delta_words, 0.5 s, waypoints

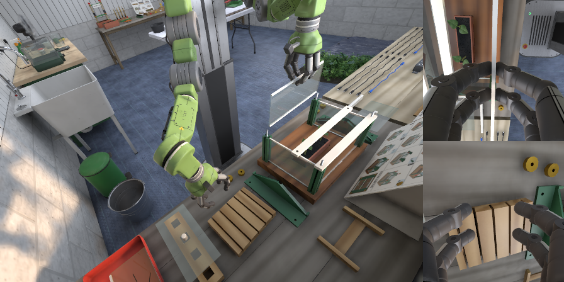R -80 552 347, 23 96 18, 74 -29 61, 49, tips 18 -33 147, 18 32 147, -18 32 146, -18 -32 147. L 239 341 614, 0 100 0, -62 0 79, 0, tips 18 7 146, 18 -7 146, -18 -7 146, -18 7 145. Base. Camera 661, -11 68 73, 99 17 0

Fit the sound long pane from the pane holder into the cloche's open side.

R right 0 open 1t500500500i500500500m500500500r500500500 L right 1 down 114 away 1 cw 1t500475484i500537473m500535475r500467478 B500500500
